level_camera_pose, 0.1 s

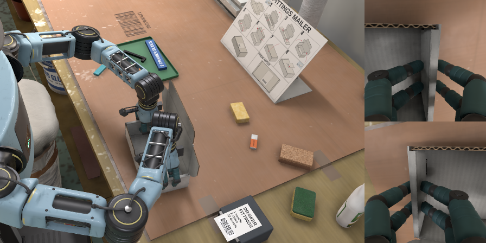R 34 1013 654, 7 98 -18, -33 19 92, 2, tips 19 -20 130, 19 -1 128, -19 -2 128, -19 -20 130. L -43 1026 877, -5 99 14, -33 -15 93, 14, tips 19 20 128, 19 -10 124, -19 -10 125, -19 19 128. Base. Camera 1061, 6 75 66, 100 -8 0
R508753413507598482467519592002t500500500i500500500m500500500r500500500 L489756469495599514467485593014t500500500i500500500m500500500r500500500 B500500500

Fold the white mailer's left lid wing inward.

R509755413506598483466518592000t500526487i500470475m500470474r500538478 L489745470498600507467492594018t500498501i500495503m500495503r500500502
